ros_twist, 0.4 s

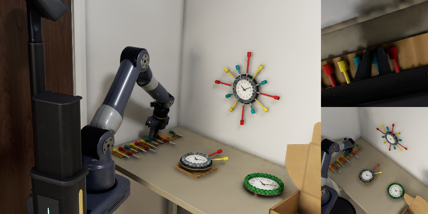R 576 -2 822, 12 31 -94, 93 -38 0, 14. Camera -1163 -767 1607, 88 37 -31, 40 -92 4

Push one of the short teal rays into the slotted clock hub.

twist: {linear: {x: -0.005, y: -0.018, z: 0.092}, angular: {x: 0.00, y: 0.00, z: -0.07}}
gripper: {position: 0.009}
